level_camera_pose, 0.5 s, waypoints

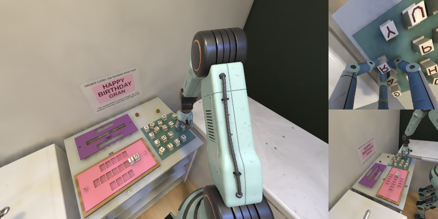R 116 689 503, 0 100 1, -91 0 43, 25, tips 0 -20 146, 18 10 146, -18 11 146. Base. Camera 1544, 0 73 68, 100 0 0
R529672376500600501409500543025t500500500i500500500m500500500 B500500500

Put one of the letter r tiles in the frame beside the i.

R523658371500600501410500543010t500505498i495497498m506496497
